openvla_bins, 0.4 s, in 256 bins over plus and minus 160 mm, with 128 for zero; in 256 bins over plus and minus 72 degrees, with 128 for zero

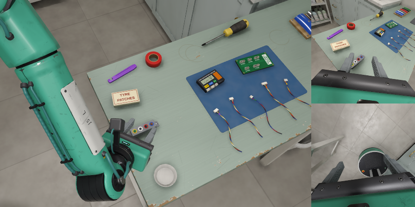R -118 432 398, -5 49 87, -32 82 -48, 110. L -35 62 713, 33 -42 85, 91 37 -17, 50. Camera 770, 5 -49 -87

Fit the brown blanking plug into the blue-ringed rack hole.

done
